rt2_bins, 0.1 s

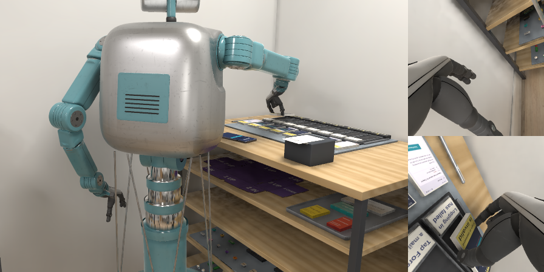R 713 -283 892, 24 -28 -93, 61 79 -8, 34, tips 15 13 124, 15 79 126, 6 45 62. L 100 270 532, 14 0 -99, -99 0 -14, 96, tips 15 12 123, 21 -106 124, 4 -106 125. Base. Camera -1183 -568 1200, 92 32 -22, 33 -94 1

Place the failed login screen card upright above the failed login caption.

0 128 128 128 128 128 128 206 128 128 128 128 128 128 128 128 128 128 128 128 128 128 128 0 128 128 128 128 128 128 128 128 128 128 128 128
